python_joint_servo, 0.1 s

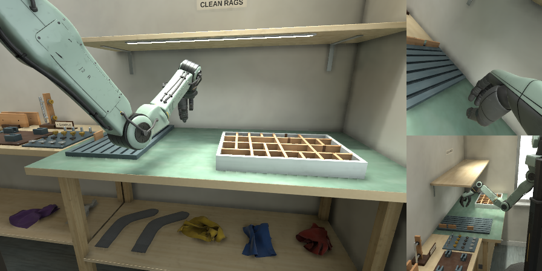R joints -37 31 94 28 -87 -33, 527 486 99, 4 15 -99, 20 97 16, 15, tips 20 39 148, 30 73 150, 8 73 149, -13 49 80. Torso joints 560. Base. Camera 255 -464 295, 35 89 -28, 93 -37 -2
arm.servo_j([-0.650, 0.536, 1.639, 0.487, -1.514, -0.573])
arm.gripper.move(0.015)
arm.move_thumb(0.020, 0.039, 0.148)
arm.move_index(0.030, 0.073, 0.150)
arm.move_middle(0.008, 0.073, 0.149)
arm.move_ring(-0.013, 0.049, 0.080)
torso.move(0.560)
base.move(0.000, 0.000, 0.000)

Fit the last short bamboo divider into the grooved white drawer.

arm.servo_j([-0.706, 0.529, 1.644, 0.589, -1.581, -0.670])
arm.move_thumb(0.019, 0.039, 0.148)
arm.move_ring(-0.013, 0.048, 0.079)
